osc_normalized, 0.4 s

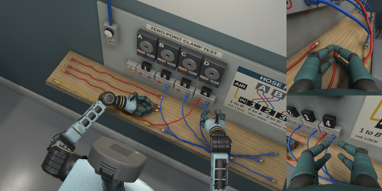R 589 -173 174, 77 35 -53, 41 -91 0, 17, tips 19 -17 131, 19 16 131, -19 17 131, -19 -17 131. L 584 115 28, 45 -80 -40, -87 -49 0, 0, tips 19 4 133, 19 -8 133, -19 -6 133, -19 13 133. Base. Camera -239 -220 1559, 48 22 -85, 44 -90 2

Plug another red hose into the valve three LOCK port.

[0.002, 0.000, -0.001, 0.000, 0.000, 0.000, 0.70, 0.000, 0.000, 0.000, 0.000, 0.000, 0.000, 0.000, 0.000, 0.000, 0.000, 0.000, 0.000, -0.021, 0.025, 0.066, 0.000, 0.000, 0.000, 1.00, 0.000, -0.146, -0.136, 0.000, 0.187, -0.222, 0.000, 0.192, -0.221, 0.000, -0.195, -0.220, 0.000, 0.000, 0.000]
